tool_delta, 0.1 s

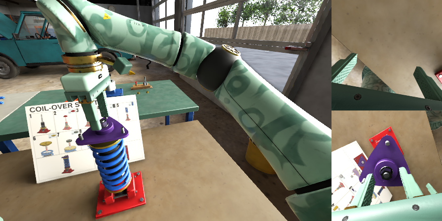R -164 188 289, 0 100 0, 2 0 -100, 48. L -394 377 83, 0 100 0, 60 0 80, 110. Base. Head -33 30. Camera 514, 0 50 87, 100 0 0

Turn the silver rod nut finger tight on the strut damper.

R505511474500500500508 L500500500 B500500500
